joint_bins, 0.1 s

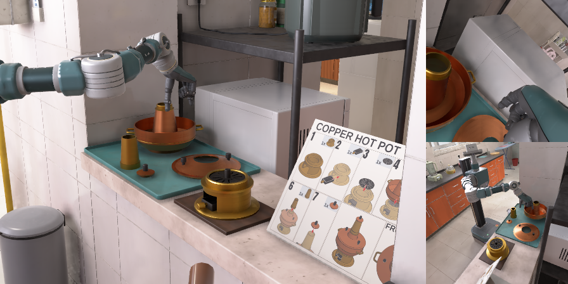R joints 95 37 -88 83 72 -63 34, 681 -98 203, 1 -1 -100, 96 27 0, 61, tips 14 -5 124, 15 98 126, 6 44 74, -10 40 66, -22 39 60. Torso joints 529. Base. Camera -86 -1619 629, 48 82 -31, 86 -50 0

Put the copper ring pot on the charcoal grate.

126 117 131 120 130 129 121 161 128 128 128 128 128 128 128 128 128 128 128 128 128 128 128 130 128 128 128
